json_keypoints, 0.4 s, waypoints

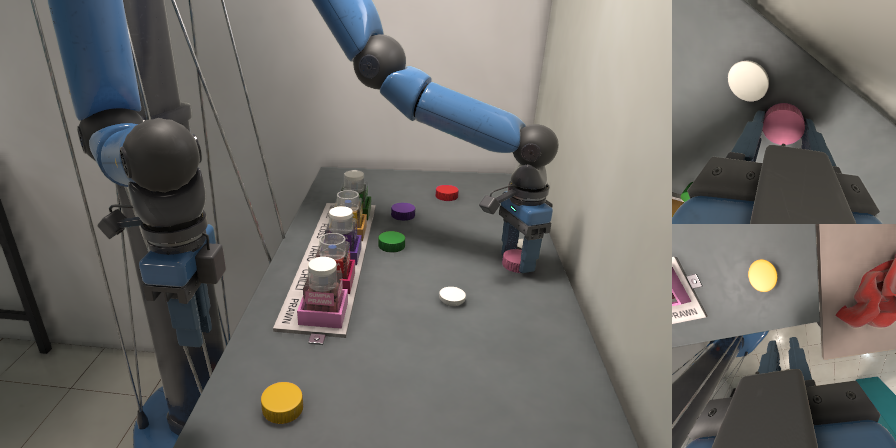R 309 -338 142, 0 0 -100, 36 -93 0, 17. L 578 234 19, 0 0 -100, 70 -71 0, 54. Base. Camera 725 -688 541, -46 76 -45, 86 50 -2
{"right": {"points": [309.2, -338.6, 261.6, 302.7, -320.7, 141.7, 315.9, -355.5, 141.6]}, "left": {"points": [577.8, 233.0, 138.8, 604.1, 207.2, 18.8, 552.0, 259.8, 18.9]}, "base": [0.0, 0.0, 0.000]}

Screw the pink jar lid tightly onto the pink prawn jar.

{"right": {"points": [309.4, -338.6, 261.6, 302.9, -320.7, 141.7, 316.1, -355.5, 141.6]}, "left": {"points": [566.9, 218.2, 185.1, 589.9, 199.1, 65.0, 543.9, 237.8, 65.1]}}
